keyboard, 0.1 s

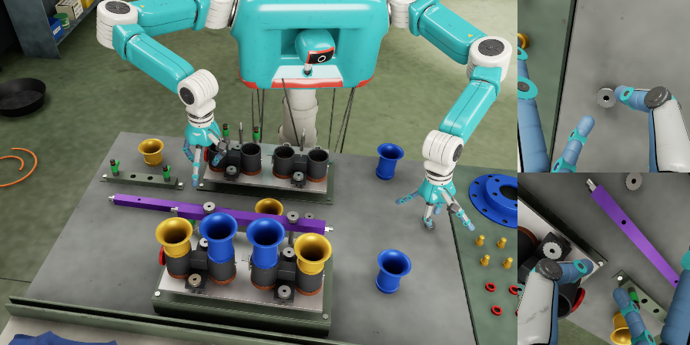R -132 771 852, 0 100 0, -99 0 16, 33, tips 0 -23 123, 96 0 109, 0 23 123, -96 0 109. L 446 872 757, 14 99 -10, -62 1 -78, 34, tips 0 24 123, 92 0 112, 0 -24 123, -92 0 112. Base. Camera 916, 0 69 72, 100 0 0

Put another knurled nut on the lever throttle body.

R> x1 L> f4 index 1 0 -1
